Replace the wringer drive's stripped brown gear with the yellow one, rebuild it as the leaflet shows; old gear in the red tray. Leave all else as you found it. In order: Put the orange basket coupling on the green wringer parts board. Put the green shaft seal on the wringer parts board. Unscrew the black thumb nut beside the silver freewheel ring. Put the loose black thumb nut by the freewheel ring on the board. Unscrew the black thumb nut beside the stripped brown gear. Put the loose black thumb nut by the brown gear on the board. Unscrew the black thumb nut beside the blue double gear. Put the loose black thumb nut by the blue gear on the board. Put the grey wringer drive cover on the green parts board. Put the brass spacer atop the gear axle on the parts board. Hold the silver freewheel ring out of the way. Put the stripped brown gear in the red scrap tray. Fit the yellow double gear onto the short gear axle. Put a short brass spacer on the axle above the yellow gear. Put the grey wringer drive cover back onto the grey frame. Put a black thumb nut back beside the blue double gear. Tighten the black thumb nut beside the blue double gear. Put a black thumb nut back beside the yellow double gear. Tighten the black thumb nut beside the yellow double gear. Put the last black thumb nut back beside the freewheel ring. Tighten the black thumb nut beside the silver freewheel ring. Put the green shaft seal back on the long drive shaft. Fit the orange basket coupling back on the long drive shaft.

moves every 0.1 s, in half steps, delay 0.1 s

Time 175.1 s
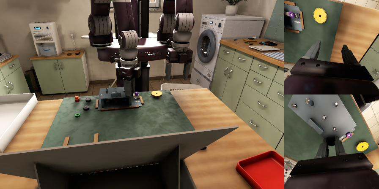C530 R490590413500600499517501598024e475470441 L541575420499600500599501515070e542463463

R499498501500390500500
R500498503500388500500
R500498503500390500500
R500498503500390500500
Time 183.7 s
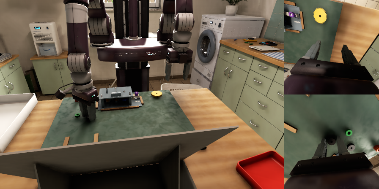C530 R449603388500600500418500558035e449484422 L541575419499600500599501515070e542463463

R521440521500538500497
R536432532500540500500
R550436544501542499500
R559450554501544499500
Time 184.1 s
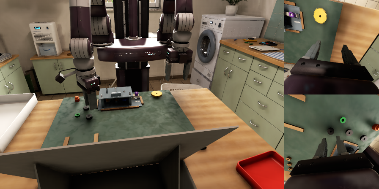C530 R453590392500600499438501578032e452474430 L541575420499600500599501515070e542463463

R565464560503544500496
R569474562503542500500
R565486557501538499500
R551502548501530499500
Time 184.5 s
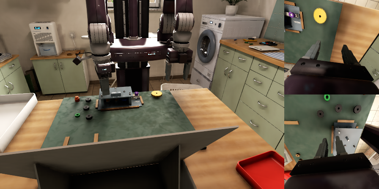C530 R469581405499600499470501595028e461465443 L541575420499600500599501515070e542463463

R534512532501520499500
R515514514
R503512506
hold
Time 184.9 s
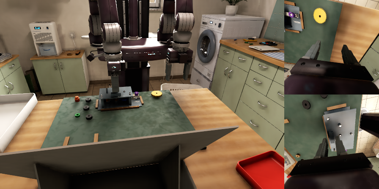C530 R475583410500600499482501598028e464466443 L542575420499600500599501515070e542463463

R500502503500500500500
hold
hold
hold
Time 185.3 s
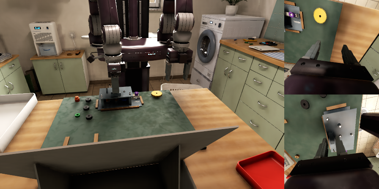C530 R475584411500600500482500598028e464466443 L541575420499600500599501515070e542463463

R499510501
R497520503
R498524504
R500520503
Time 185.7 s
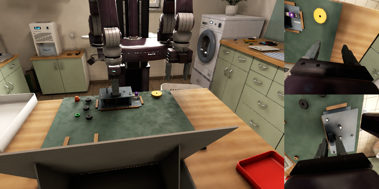C530 R474588411500600500481500598028e465469440 L541575420499600500599501515070e542463463

R500514503
R500508503
hold
hold
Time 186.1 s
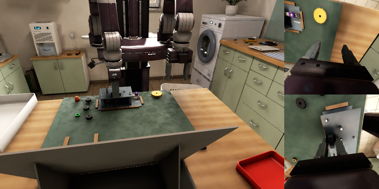C530 R475591411500600500481500598028e465470439 L541575420499600500599501515070e542463463

R500498500500502500472
hold
hold
R500498503
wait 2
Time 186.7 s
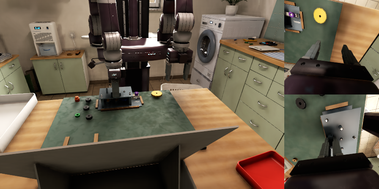C530 R475591411500600500482500598013e465470439 L541575420499600500599501515070e542463463

R500486503
R500472503
R499466501
R499466501
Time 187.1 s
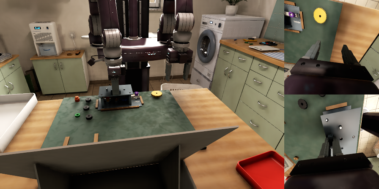C530 R475586411500600500482500598013e464467442 L541575420499600500599501515070e542463463

R501466499
R502468493
R506478473
R510486451
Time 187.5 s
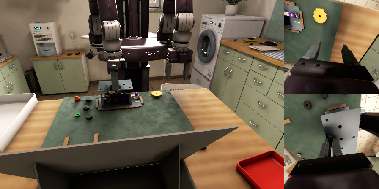C530 R475580408500600500482500598013e463464444 L541575420499600500599501515070e542463463

R514496429
R516504413
R516520413
R514538420
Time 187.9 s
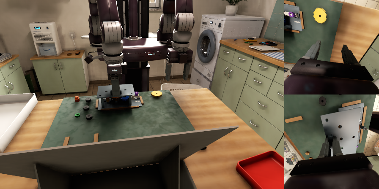C530 R478580393499600501482499598013e464469437 L541575419499600500599501515070e542463463

R510562440
R508578461
R504578478496498498500
R502566487
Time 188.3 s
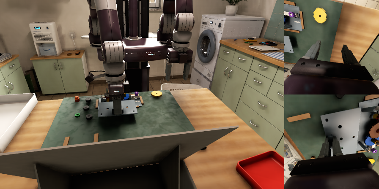C530 R480596380500600500482500598013e468486423 L541575419499600500599501515070e542463463

R502546496
R501526501
R500514503
R500506503
